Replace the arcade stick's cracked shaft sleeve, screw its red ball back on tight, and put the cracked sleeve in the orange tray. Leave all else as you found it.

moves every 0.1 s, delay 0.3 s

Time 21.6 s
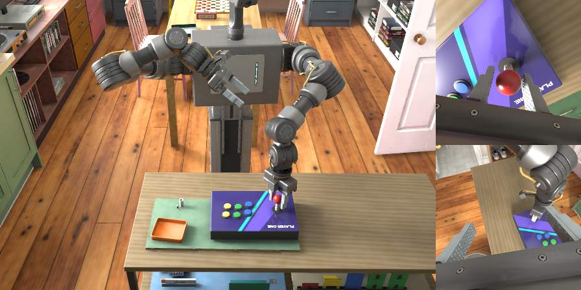C537 R518689563577558474479485403110e408665565 L546768518500600500547500412043e583671561

L500500500500557500500
L500500500500557501500
L500499500500558500500
L500499501500554500460
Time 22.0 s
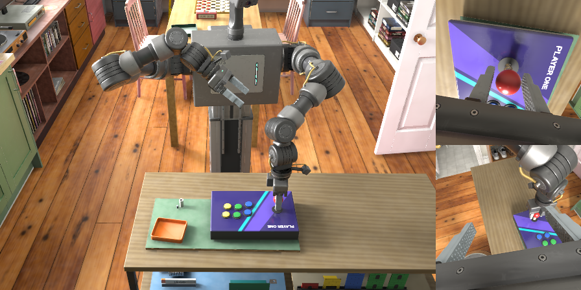C537 R518689563577558474479485403110e408665565 L546768518500600500470500405043e583670561

L499500501500534500460
L500500500500508500460
L500500500500477500500
L500500500500454500500
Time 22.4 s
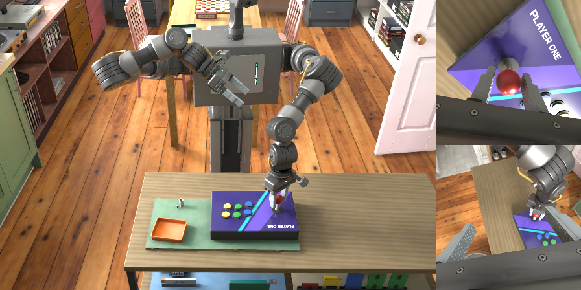C537 R518689563577558474479485403110e408665565 L546768518500600500416500446034e580666562

L500499500500442500500
L500499500500440500500
L500499500500440500500
L500499500500439500500
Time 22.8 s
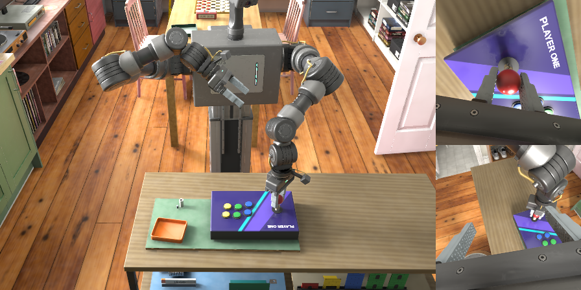C537 R518689563577558474479485403110e408665565 L546768518500600500444500417033e581668562

L500499500500440500500
L500499500500439500500
L500499500500440500500
L500499500500440500500e504509499
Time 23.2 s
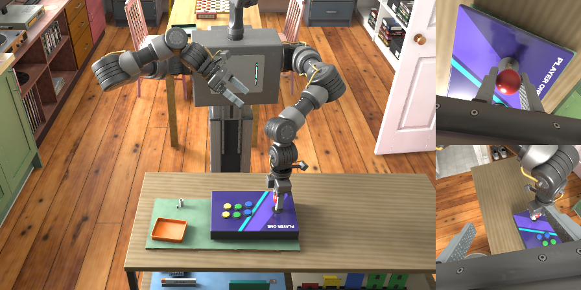C537 R518689563577558474479485403110e408665565 L546768518500600500533500406033e585675560

L500499501500440500500e503503500
L500499501500440500500e500499500
L500498501500440500500e499498500
L500498501500440500500e500500500
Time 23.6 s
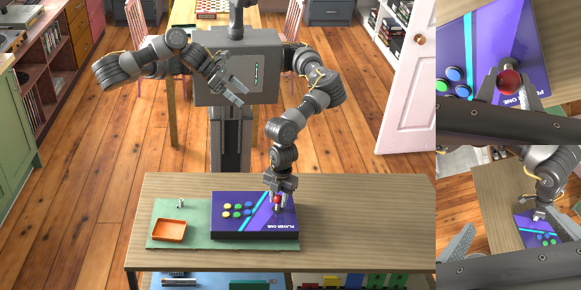C537 R518689563577558474479485403110e408665565 L546768518500600500588500452033e586679559

L500498501500440500500e500499500
L500498501500440500500e500499500
L500498501500440500500e499498500
L499498501500440500500e499499500
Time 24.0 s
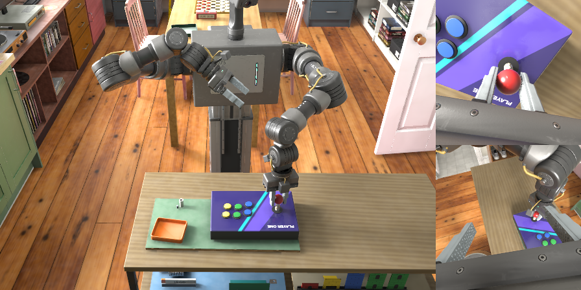C537 R518689563577558474479485403110e408665565 L546768518500600500595500533033e587679559

L499498501500440500500e499499500
L499498500500439500500e499499500
L499498500500439500500e498498500
L499498500500440500500e499499500
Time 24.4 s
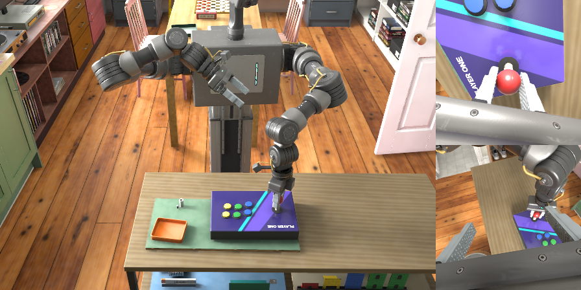C537 R518689563577559474479485403110e408665565 L546768518500600500531500595033e587679559

L499498500500439500500e499499500
L499498500500439500500e500500500
L499497500500440500500e499500500
L500497500500439500500e499499500
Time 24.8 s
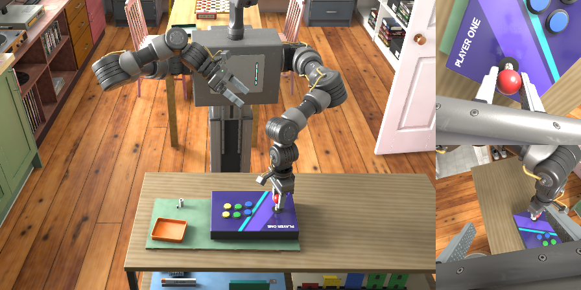C537 R518689563577559474479485403110e408665565 L546768518500600500459500591033e587679560

L500497500500440500500e500500500
L500497500500444500500
L500497500500462500500
hold
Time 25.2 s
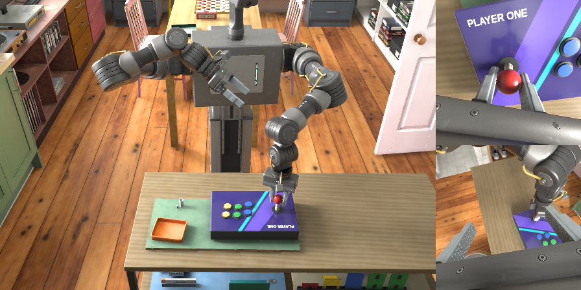C537 R518689563577558474479485403110e408665565 L546768518500600500402500521033e587679559

L500497500500497500500
hold
hold
L500498500500504500510
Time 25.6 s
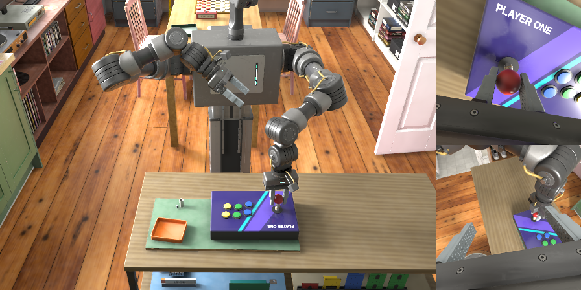C537 R518689563577558474479485403110e408665565 L546768518500600500401500488033e587681559

L500498500500511500500
L500499500500528500500
L500501500500545500500e495489501
L500502500500555500500
L500501500500558500500
